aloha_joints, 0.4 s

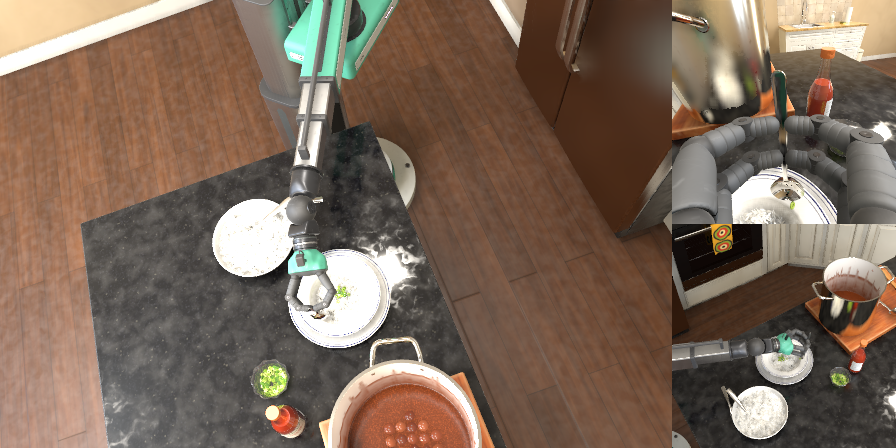R joints 69 92 116 30 -22 59, 420 -840 185, 51 -80 -32, -85 -53 -1, 4, tips 18 -11 130, 18 8 130, -18 8 131, -18 -9 131. Torso joints 849. Camera 840 -1079 1526, -32 31 -90, 88 46 -15
[1.206, 0.092, 0.116, 0.525, -0.382, 1.025, 0.03, 0.018, -0.011, 0.130, 0.018, 0.008, 0.130, -0.018, 0.008, 0.131, -0.018, -0.009, 0.131, 0.849]

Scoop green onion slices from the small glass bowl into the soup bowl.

[1.181, 0.109, 0.133, -0.082, -0.350, 1.674, 0.00, 0.018, -0.009, 0.129, 0.018, 0.004, 0.128, -0.018, 0.004, 0.128, -0.018, -0.004, 0.129, 0.849]
